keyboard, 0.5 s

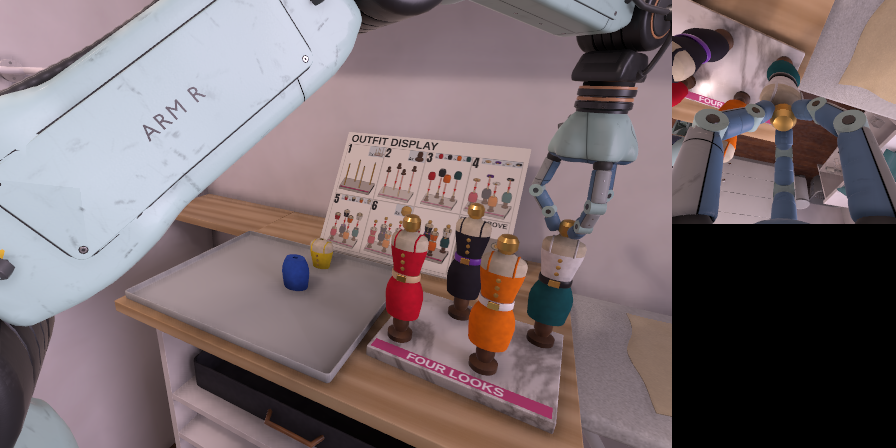R 327 175 480, 0 100 -1, 77 0 -64, 18, tips 0 -18 146, 15 8 146, -14 8 146. Base. Camera 385, 1 36 93, 100 -3 0

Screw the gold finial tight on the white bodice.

> z8 thumb 0 -26 12 index 31 16 18 middle -25 19 17
